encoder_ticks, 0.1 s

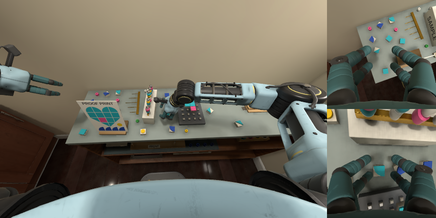R joints 77 38 -95 112 66 -60 82, 448 -25 62, 23 32 -92, 97 -9 21, 35, tips 19 -26 131, 19 26 131, -19 26 131, -19 -26 131. L joints 44 109 -37 118 -72 59 -95, 448 404 264, 50 -18 -85, -34 -94 0, 36, tips 19 26 131, 19 -26 131, -19 -26 131, -19 26 131. Torso joints 733. Base. Head -3 56. Camera 124 -2 571, 55 -3 -83, -5 -100 0
2921,2478,966,3326,2794,1362,2983,35,19,-26,131,19,26,131,-19,26,131,-19,-26,131,2551,3285,1625,3393,1231,2720,970,36,19,26,131,19,-26,131,-19,-26,131,-19,26,131,733,0,0,2048,2015,2687

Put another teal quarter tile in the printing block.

2902,2473,955,3310,2771,1379,2987,35,19,-26,131,19,26,131,-19,26,131,-19,-26,131,2551,3285,1625,3393,1231,2720,970,36,19,26,131,19,-26,131,-19,-26,131,-19,26,131,733,0,0,2048,2015,2687
